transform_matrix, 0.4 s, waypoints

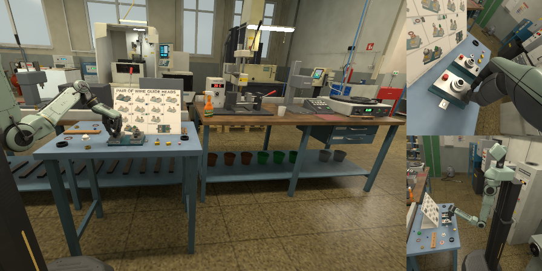R 422 -249 935, 0 0 -100, -2 -100 0, 3, tips 19 41 149, 21 71 150, 8 54 76, -14 51 67. Base. Camera -602 -560 1320, 92 -16 -37, -15 -99 5
matrix: 1.000 -0.023 -0.002 0.422 -0.023 -1.000 -0.003 -0.249 -0.002 0.003 -1.000 0.935; gripper: 0.003; thumb: 0.019 0.041 0.149; index: 0.021 0.071 0.150; middle: 0.008 0.054 0.076; ring: -0.014 0.051 0.067
base: 0.000 0.000 0.000

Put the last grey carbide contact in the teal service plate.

matrix: 0.999 -0.035 -0.002 0.421 -0.035 -0.999 -0.002 -0.249 -0.002 0.002 -1.000 0.932; gripper: 0.000; thumb: 0.021 0.050 0.147; index: 0.022 0.063 0.148; ring: -0.014 0.051 0.068
